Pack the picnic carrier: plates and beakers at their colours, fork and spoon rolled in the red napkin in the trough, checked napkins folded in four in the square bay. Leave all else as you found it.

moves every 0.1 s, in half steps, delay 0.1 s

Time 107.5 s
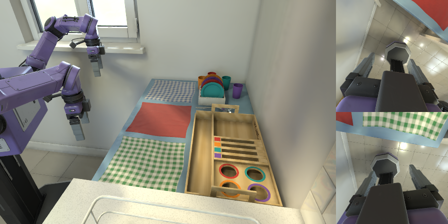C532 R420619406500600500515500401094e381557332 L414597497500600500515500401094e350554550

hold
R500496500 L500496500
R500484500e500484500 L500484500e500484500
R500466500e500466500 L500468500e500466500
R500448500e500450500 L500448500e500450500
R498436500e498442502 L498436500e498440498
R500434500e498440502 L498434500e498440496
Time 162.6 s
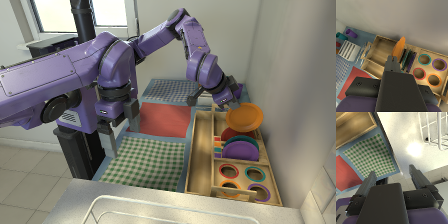C532 R472586350500600500459500409094e398548315 L555590396560573533508536407003e513538460

hold
hold
hold
L500510500
L498522500500498500500
L498538500
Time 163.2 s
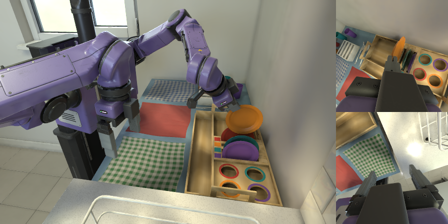C532 R472586350500600500459500409094e398548315 L555591396560573533508536407003e513538460

L498550502500498498500e510522494
L500554502
L500554502
L500548500
L500548500
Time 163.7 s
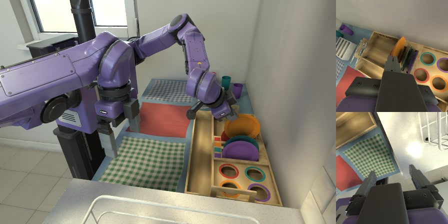C532 R472586350500600500459500409094e398548315 L555601396560572534510536407003e515542459

L500544500
L500542500e508522494
L498538500e508522496
L498536500
L498534500
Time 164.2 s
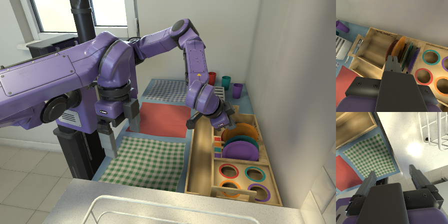C532 R472587350500600500459500409094e398548315 L555611396560573534510536407003e516547457

L500534500
L500528500
L500524500
hold
hold
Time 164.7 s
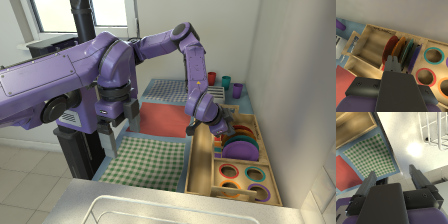C532 R472586350500600500459500409094e398548315 L555616396560573534510536407003e517549456

hold
hold
L500500502500500500510
hold
hold
hold
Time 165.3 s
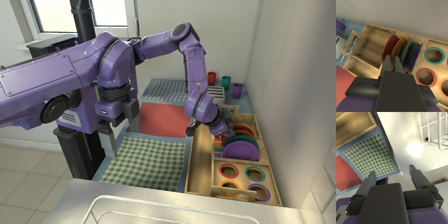C532 R472586350500600500459500409094e398548315 L555617396560573534510536407013e517549456

L500500500
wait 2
L496490498
L492476496
L486458491e492482500
L482446495500500500505e492476504
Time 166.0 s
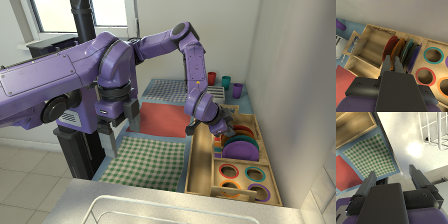C532 R472586350500600500459500409094e398548315 L554615396560572534510536407013e516548456

L491444518
L506448546500500500508
L520460577e521460573
L531468596500500500507e528466591
L539476608e529474602
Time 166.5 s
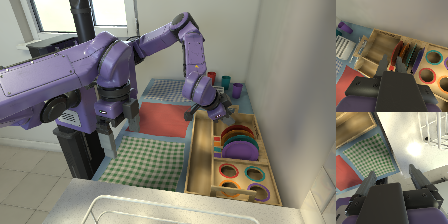C532 R472587350500600500459500409094e398548315 L555604405560572534509535407033e518540467

L541478612502498500508e525478607
L541480614e521484609
L541480614502498500507e517490611
L543486614500500502500e512498615
L545490614500502504503e510508619
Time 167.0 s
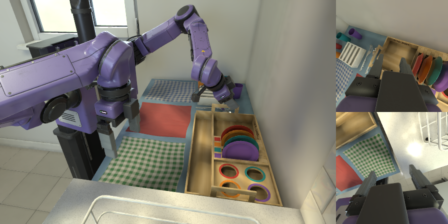C532 R472586350500600500459500409094e398548315 L563600427560572534509536407048e522537489

L545498612496508508500e508524631
L543504610491512512504e503540638
L541512608489516515500e495554644
L541516606489518515503
L543520606489520517500
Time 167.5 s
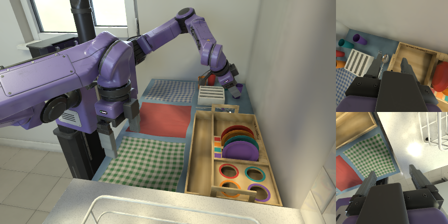C532 R472586350500600500459500409094e398548315 L571600448557578526500531405058e523542512

L543522606487520517504
L543522606487520517500
L541520606487520517503
L541520606487520517500
L541520606487520515503
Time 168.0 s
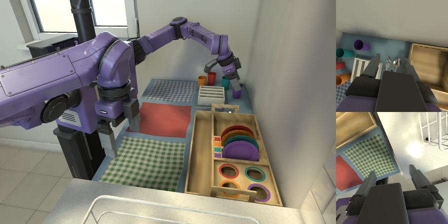C532 R472586350500600500459500409094e398548315 L580605469549586510483522404065e516555537

L541520606487518515500
L541520604489518515504
L541520604489520517500
L541520606489520517503
L541520606487520517500
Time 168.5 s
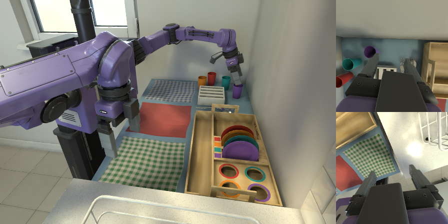C532 R472586350500600500459500409094e398548315 L589609493538593495466509406075e505565551

L539522602487518515500
L534532586491514512500
L529544563
L522546539498504504500
L517538525
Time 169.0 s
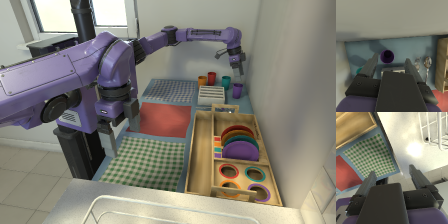C532 R472586350500600500459500409094e398548315 L595615509529595486457500410075e503568552

L509524512
hold
hold
hold
hold
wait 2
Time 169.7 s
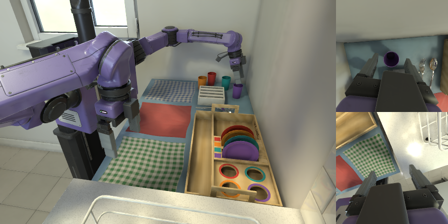C532 R472586350500600500459500409094e398548315 L597619511529595486457500410075e504568552

L500498498
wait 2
L500510500
L498522500500500498500
L498540502
L498550500500502498500
L498552502
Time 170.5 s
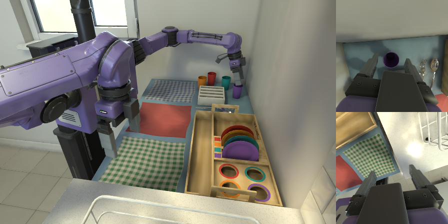C532 R472586350500600500459500409094e398548315 L597622511530595486457500410075e504569552

L498546500
L498534500
L498526500
hold
L500508500
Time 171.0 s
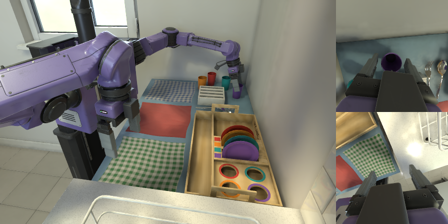C532 R472586350500600500459500409094e398548315 L596631511530594486456500410075e504570552

hold
hold
hold
L500498500500500500496
hold
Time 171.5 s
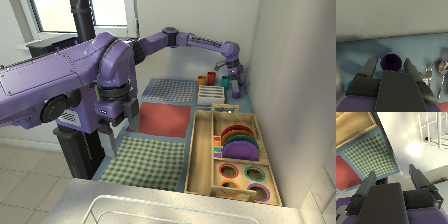C532 R472586350500600500459500409094e398548315 L596632511530594486456500410075e504570552

L500498500500500500496
hold
L500500500500500500496
hold
L500500500500500500496
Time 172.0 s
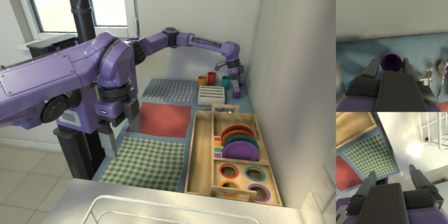C532 R472586350500600500459500409094e398548315 L597632511530594486456500410062e504570552

hold
L500500500500500500496
hold
L500500500500500500496
hold
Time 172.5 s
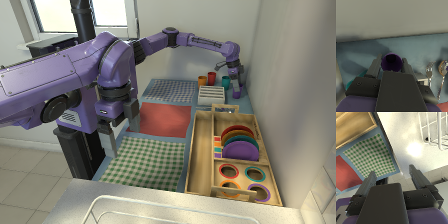C532 R472586350500600500459500409094e398548315 L597632511530594486456500410053e504570552

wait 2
L500490500500500500496
L500478500
L500462500
L498448498
L494436496
L488426491
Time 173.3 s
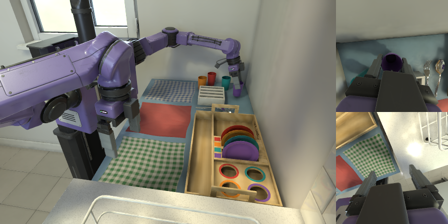C532 R472586350500600500459500409094e398548315 L597627511530594486456500410053e503569552

L481418485
L475410481
L471406477
L471406475e502494500
L475418479
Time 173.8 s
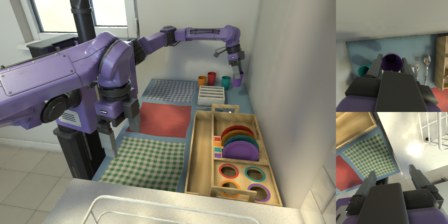C532 R472586350500600500459500409094e398548315 L592608507530594486456500410053e502567553

L479438483
L488462489
hold
L498494498
hold
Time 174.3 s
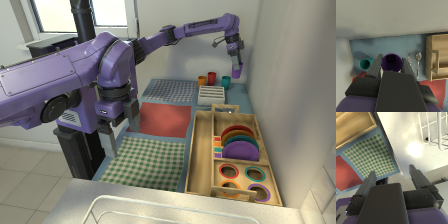C532 R472586350500600500459500409094e398548315 L589598505530594486456500410053e502567553

hold
L495498484500504500500
L488496463500512500500
L481494433500520500500
L474492413500528500500
L471492398500532500500
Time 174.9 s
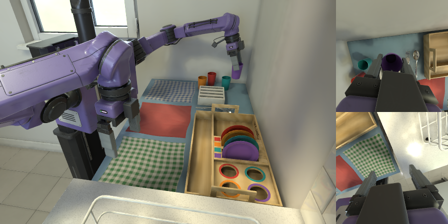C532 R472586350500600500459500409094e398548315 L588598500529594484452500412053e503566552

L467492394500534500500
L467492394500534500500
L467492394500534500500
L467492394500534500500
L467492392498534500500
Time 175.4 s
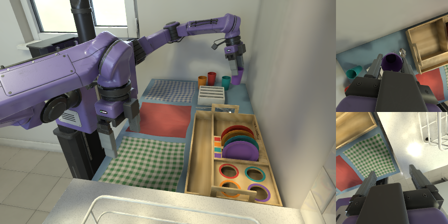C532 R472586350500600500459500409094e398548315 L582596479525594479433501426053e508561547

L467492394498532500500e534480458
L467492396498532500500
L472494411500528500500
L477494429500522500500
L486496457500514500500
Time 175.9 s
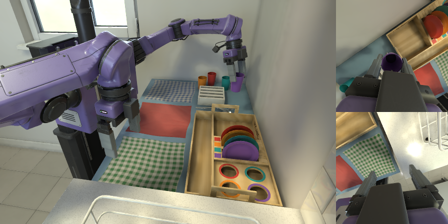C532 R472586350500600500459500409094e398548315 L575595458519594474418501443053e515557539

hold
hold
hold
hold
hold
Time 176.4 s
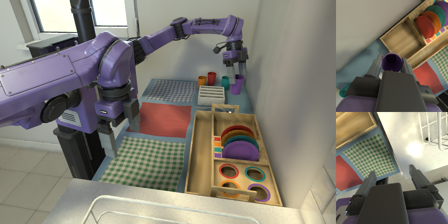C532 R472586350500600500459500409094e398548315 L573594452518594472414501448053e517555536

B500500495
B500500483
L500500498 B500500464
R498500498 B500500448
R496500496 L498498492 B500500437
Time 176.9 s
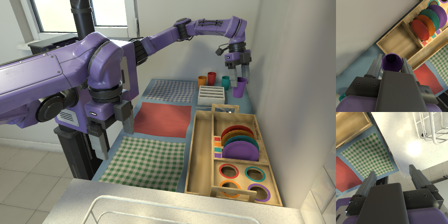C532 R466586347500600500453500412094e392548316 L574594442516594471411501454053e521555531

B500500435
B500500438
B500500449
B500500465
R502500502 L502500504 B500500484
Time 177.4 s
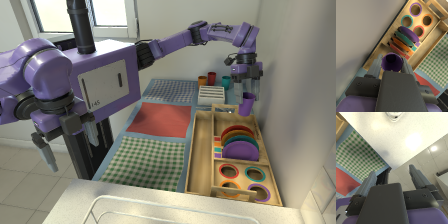C532 R443586339500600500436500423094e364548325 L569594409509595469404501474053e537555506

hold
R504500502 L502500506
hold
hold
hold
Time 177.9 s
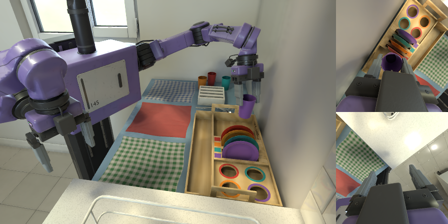C532 R442586339500600500435500424094e361548326 L569594407509594468403501475053e539555503

hold
hold
L499500482500504500500
L496500460500508500500
L493500430500516500500
L491500405500520500500
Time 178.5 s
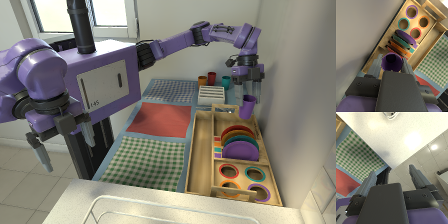C532 R442586339500600500435500424094e361548326 L569594405508595468403501477053e539554501

L489500391500524500500
L490500385500524500500e509492392
L490500383498526500500
L488502383498526500500
L488500383498526500500
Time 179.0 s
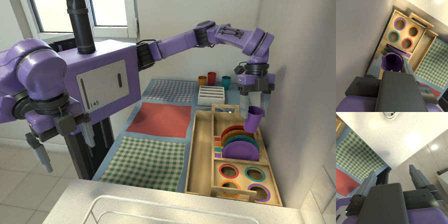C532 R442586339500600500435500424094e361548326 L567594384503595468400500492053e542551481

L488500383498524500500
L490500383498524500500
L490504385498524500500e462520372
L491516397498522498500e460530380
L492532416498518498500
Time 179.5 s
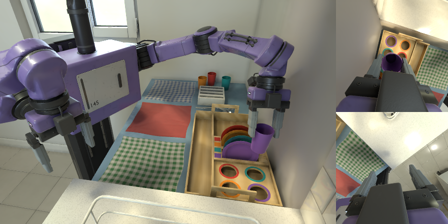C532 R442586339500600500435500424094e361548326 L565594360496595468401499510053e538553456

L497548444
L500560466
L503566482
L502568490
L502568492
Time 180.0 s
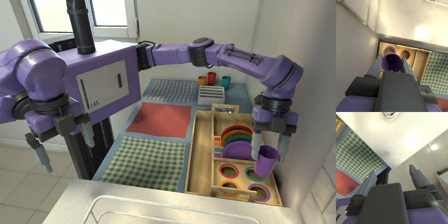C532 R442586339500600500435500424094e361548326 L564605348494595468402500518053e533560442

L502566492
L502558492
L502544494
L500526496
hold
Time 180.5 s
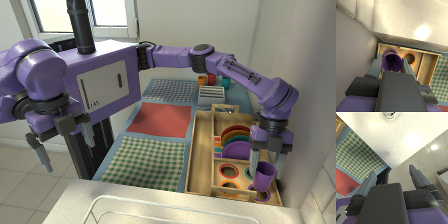C532 R442586339500600500435500424094e361548326 L565616347494595468402500518053e533564440

hold
hold
L500506502
L500514502
L502524502
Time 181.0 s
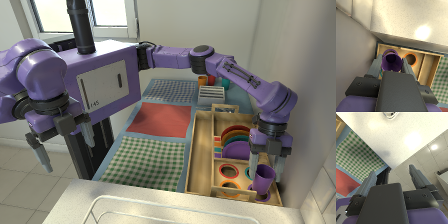C532 R442586339500600500435500424094e361548326 L565618346494595468402500518053e532565440

L502530502
L502534502
L500534502
L500534500e502520502
L500532500e502522498
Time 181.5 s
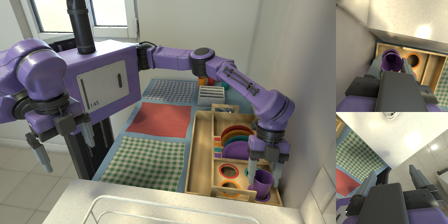C532 R442586339500600500435500424094e361548326 L565624347494595468402500518053e533567441

L500530500
L500522500
L500514500
hold
hold
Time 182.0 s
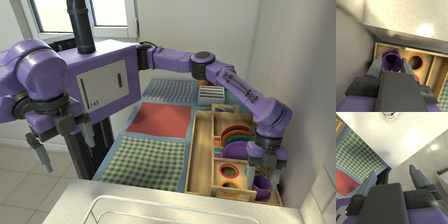C532 R442586339500600500435500424094e361548326 L565630347494594468402500518053e533571440

hold
hold
hold
L500500502
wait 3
L500500502500502500510
L500500502500502500509
hold
hold
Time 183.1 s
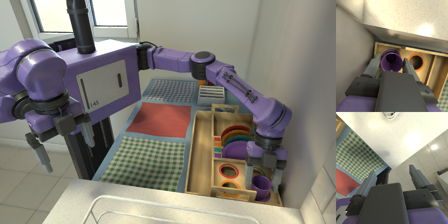C532 R442586339500600500435500424094e361548326 L565630347494594468402500519062e533571441

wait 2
L500486500
L500470500
L500446500
L500430504
L497410514
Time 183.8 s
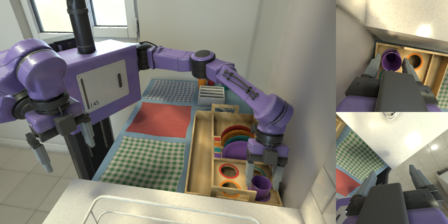C532 R442586339500600500435500424094e361548326 L565626347494594468402500519062e533569441

L497398526500498500500
L496398548502494500500e523452555
L497410570502490502503e530452578
L499438594504482502500e535458604
L503468612504476502500e536466620
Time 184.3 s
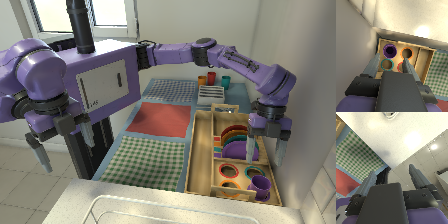C532 R442587339500600500435500424094e361548326 L564605355495595468401500515065e538557453

L504490624506470502500e530476628
L504498628506468502500e522484629
L504500630506468502500
L504502630506468502504
L504502630506468502500
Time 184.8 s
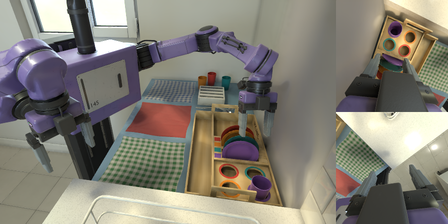C532 R442586339500600500435500424094e361548326 L565602377501595470400500497065e542554475

L504502630508468504504
L504502630508468504500e487514609
L504502630506468502500
L504504630506468502500
L504502630506468502500
